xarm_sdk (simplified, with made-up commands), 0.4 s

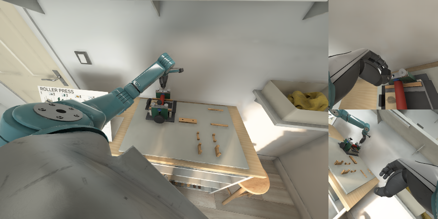R 451 -295 1164, 27 38 -88, 51 72 47, 40, tips 15 19 125, 24 74 126, 6 74 125. L 556 467 1077, 0 0 -100, -53 -85 0, 22, tips 15 -28 124, 24 -65 126, 6 -66 125. Base. Head 41 47. Camera 90 52 1504, 52 45 -73, 66 -76 0
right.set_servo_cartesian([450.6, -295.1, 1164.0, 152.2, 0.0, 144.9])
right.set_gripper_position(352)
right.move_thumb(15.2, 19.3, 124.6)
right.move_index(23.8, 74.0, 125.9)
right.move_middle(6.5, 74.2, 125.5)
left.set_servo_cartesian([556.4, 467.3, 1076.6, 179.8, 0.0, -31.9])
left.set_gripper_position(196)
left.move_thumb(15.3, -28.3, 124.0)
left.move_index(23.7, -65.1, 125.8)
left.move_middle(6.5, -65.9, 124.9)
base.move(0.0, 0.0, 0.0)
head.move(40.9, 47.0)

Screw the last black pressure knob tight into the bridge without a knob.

right.set_servo_cartesian([450.6, -295.3, 1163.9, 152.2, 0.0, 144.9])
right.set_gripper_position(353)
right.move_thumb(15.3, 19.4, 124.6)
right.move_index(23.8, 73.8, 125.9)
right.move_middle(6.4, 73.9, 125.5)
left.set_servo_cartesian([559.1, 470.5, 1068.5, 179.9, 0.0, -31.9])
left.set_gripper_position(67)
left.move_thumb(17.1, -46.1, 118.4)
left.move_index(22.0, -54.4, 122.7)
left.move_middle(6.2, -57.9, 122.0)
base.move(0.0, -0.2, 0.0)
head.move(40.8, 47.0)
